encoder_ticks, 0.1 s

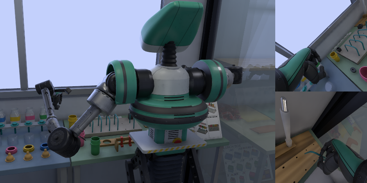R joints 88 63 -93 95 59 -88 103, 520 -386 149, -6 15 -99, 35 -92 -16, 0, tips 18 37 106, 20 53 108, 6 45 63, -10 42 56, -22 41 51. L joints -18 41 41 120 75 -66 -26, 415 421 196, 29 -10 -95, -90 31 -31, 6, tips 18 -32 106, 18 -63 108, 7 -43 74, -10 -40 66, -21 -39 60. Torso joints 291. Base. Camera -945 484 724, 89 -33 -31, -32 -94 6
3055,2767,991,3124,2723,1042,3222,0,18,37,106,20,53,108,6,45,63,-10,42,56,-22,41,51,1844,2509,2517,3408,2904,1293,1753,6,18,-32,106,18,-63,108,7,-43,74,-10,-40,66,-21,-39,60,291,0,0,2048

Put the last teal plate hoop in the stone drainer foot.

3075,2761,981,3199,2720,1068,3141,0,18,41,104,20,48,106,6,44,63,-11,42,57,-21,41,51,1844,2510,2518,3408,2904,1292,1754,6,18,-31,106,18,-62,108,7,-44,74,-10,-40,66,-21,-39,60,289,0,0,2048
